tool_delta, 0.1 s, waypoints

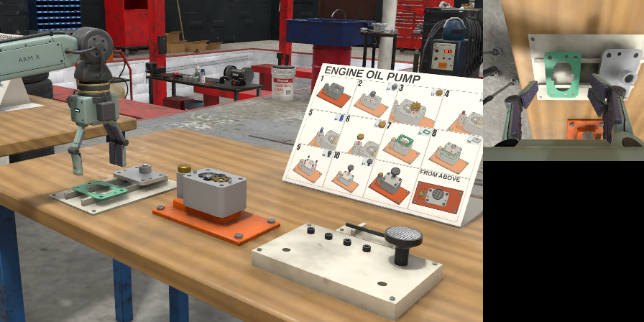R -295 345 1155, 0 100 -1, 65 0 76, 87. Base. Camera 420, 0 28 96, 100 -1 0

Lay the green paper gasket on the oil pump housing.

R506498538500500501499 B500500500
